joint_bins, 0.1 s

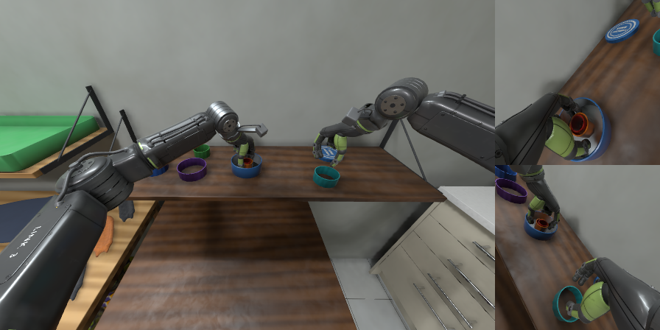R joints 108 56 -87 95 92 -71 17, 539 -242 1168, -1 0 -100, 91 42 -1, 38, tips 15 20 124, 24 73 125, 6 73 125, -10 41 66, -21 39 60. L joints 91 16 -75 73 68 -73 34, 613 6 1104, -2 -2 -100, -92 39 1, 48, tips 15 -15 124, 24 -78 126, 7 -78 125, -10 -41 63, -22 -40 57. Torso joints 459. Base. Head 0 35. Camera 113 -2 1445, 82 0 -58, 0 -100 0

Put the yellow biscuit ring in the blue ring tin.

128 128 128 128 128 128 128 101 128 128 128 128 128 128 128 128 128 128 128 128 128 128 128 130 128 129 128 129 126 127 127 128 128 128 128 128 128 128 128 128 128 128 128 128 128 128 128 128 128 128 128 128
